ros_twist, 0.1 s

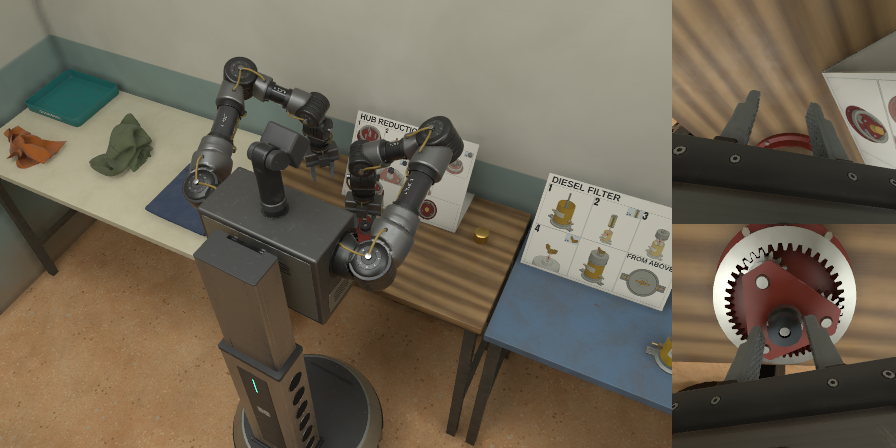R 383 -50 105, 0 0 -100, 33 -95 0, 44. L 484 169 131, 0 0 -100, 76 -65 0, 50. Base. Camera -710 -721 1565, 54 39 -75, 52 -85 -6

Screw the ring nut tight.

right_twist: {linear: {x: -0.002, y: -0.009, z: 0.002}, angular: {x: 0.00, y: 0.00, z: 2.22}}
right_gripper: {position: 0.044}
left_twist: {linear: {x: 0.000, y: 0.000, z: 0.000}, angular: {x: 0.00, y: 0.00, z: 0.00}}
left_gripper: {position: 0.050}
cmd_vel: {linear: {x: 0.000, y: 0.000}, angular: {z: 0.00}}
